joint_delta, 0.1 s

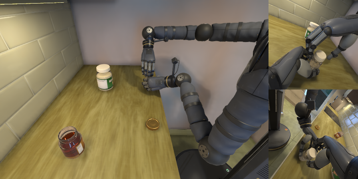R joints 82 -7 -83 42 116 -88 -87, 529 118 101, 0 0 -100, -71 71 0, 54, tips 15 12 124, 21 81 126, 4 81 125, -13 81 122, -27 83 110. L joints 1 13 -31 122 -35 -68 117, 528 121 45, 74 -43 -52, -50 -87 0, 37, tips 16 -19 125, 21 -70 126, 4 -71 126, -12 -67 122, -28 -65 109. Torso joints 753. Camera 113 664 450, 58 -58 -57, -70 -71 1

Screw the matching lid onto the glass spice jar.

R499499500498500500498501t500499500i500500500r500500500l500499500 L500499500498501501501485t500488498i499505499m500505499r500501500l500499500
